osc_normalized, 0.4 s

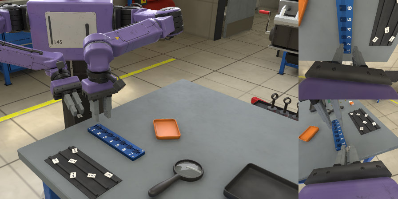R 491 46 61, 75 43 -50, 50 -87 -1, 14. L 566 128 84, -1 0 -100, 51 -86 -1, 30. Camera 1406 180 564, -89 10 -45, 10 99 3

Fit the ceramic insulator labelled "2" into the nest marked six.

[0.064, 0.052, 0.069, 0.003, -0.017, -0.169, 0.78, -0.082, -0.196, -0.037, 0.005, -0.006, -0.174, 0.36]
